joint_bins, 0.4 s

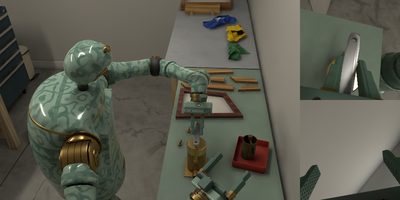R joints 11 65 -15 120 55 23 -14, 507 -279 356, 75 51 42, -49 86 -17, 106. L joints 78 35 -70 98 -100 85 -69, 456 37 216, -13 -63 -77, -98 21 0, 24. Torso joints 375. Base. Camera 282 -943 1104, 0 81 -59, 100 -4 -7

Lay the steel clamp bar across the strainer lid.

128 128 128 128 128 128 128 246 124 129 127 128 127 125 127 31 128 128 128 128
